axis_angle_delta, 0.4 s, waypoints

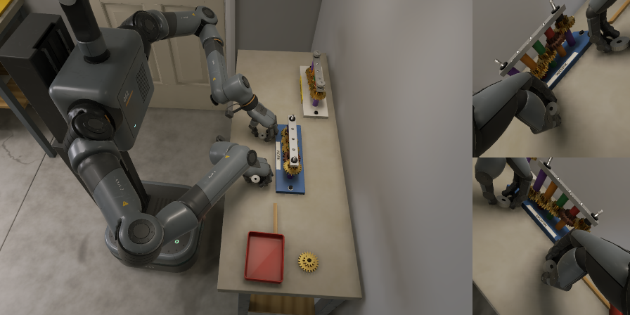R 498 -85 19, 0 0 -100, 94 35 0, 25, tips 16 25 123, 25 66 125, 6 67 125, -14 59 121. L 506 101 16, 1 0 -100, -97 22 -1, 24, tips 17 -25 123, 25 -66 125, 6 -66 125, -14 -59 121. Base. Camera 504 -674 981, -7 57 -82, 99 12 0

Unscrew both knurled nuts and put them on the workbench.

right position: 0.2 -0.1 2.7; gripper: 4.3; thumb: 0.0 -1.2 0.0; index: 0.1 1.2 0.0; middle: 0.0 1.1 0.0; ring: -0.1 1.7 0.0
left position: 0.0 0.0 2.8; rotation: 0.85 0.47 0.24 0.1; gripper: 4.3; thumb: 0.0 1.2 0.0; index: 0.1 -1.2 0.0; middle: 0.0 -1.2 0.0; ring: -0.1 -1.7 0.0
base: 0.0 0.0 0.0
